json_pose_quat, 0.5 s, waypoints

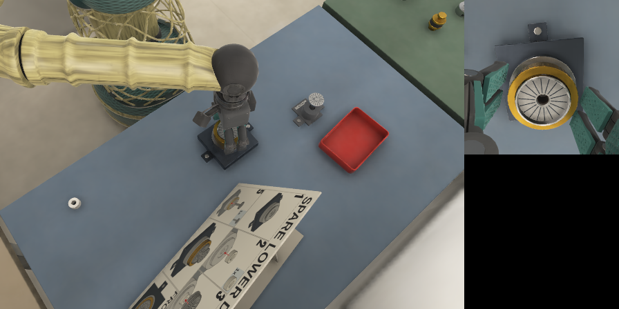R 804 -50 66, 0 0 -100, -96 27 0, 82. Camera 1093 -262 776, -30 24 -92, 55 84 4
{"arm": {"position": [0.804, -0.050, 0.066], "rotation": [0.001, 0.604, -0.797, 0.001], "gripper": 0.082}}

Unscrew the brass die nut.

{"arm": {"rotation": [0.001, 0.606, -0.795, 0.001], "gripper": 0.053}}
